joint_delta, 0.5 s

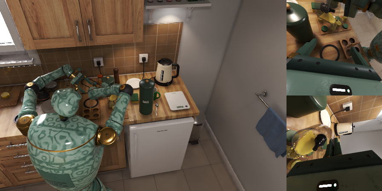R joints 120 12 -118 102 87 -123 -105, 610 -123 180, 82 -47 -32, 28 -17 95, 3. L joints 105 31 -96 63 -60 87 82, 589 93 162, -13 -77 -62, -99 13 5, 110. Torso joints 297. Base. Camera -591 -523 1215, 74 10 -67, 16 -99 2

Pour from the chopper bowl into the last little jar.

R501498499500500497504497 L500500500501500500500500 B500500500
